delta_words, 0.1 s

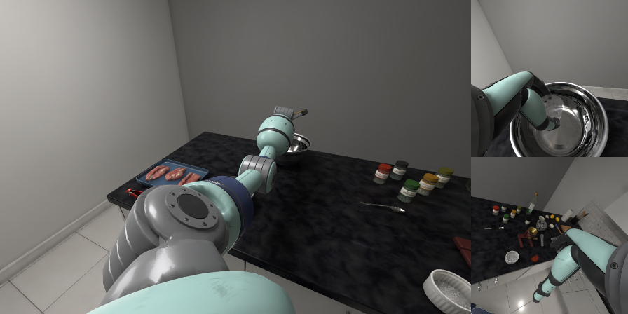R 375 31 60, 0 100 0, 94 0 35, 96, tips 15 -12 123, 21 106 124, 4 106 125, -13 107 122. L 251 374 848, 38 90 22, 18 16 -97, 46, tips 15 -16 124, 21 -76 125, 4 -76 125, -12 -70 121. Camera 531, -1 50 86, 100 1 0

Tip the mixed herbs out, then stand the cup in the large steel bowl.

R right 0 L right 1 close 15t500489498i499507499m500505499r500500500
